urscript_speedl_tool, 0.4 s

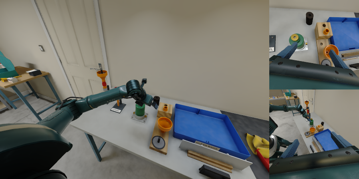R 462 82 49, -53 48 70, 68 -26 68, 110. L 80 377 442, 41 80 45, 77 -3 -64, 110. Base. Head 26 32. Camera 599, 0 53 85, 100 0 0

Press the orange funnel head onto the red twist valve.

speedl(in_tool([0.000, 0.000, 0.000, 0.00, 0.00, 0.00]), a=5) # right
rq_move(0) # right
speedl(in_tool([-0.061, 0.198, 0.096, -0.17, 0.23, 0.31]), a=5) # left
rq_move(0) # left
set_base([0.000, 0.000, 0.000])
set_head([0.00, 0.00])
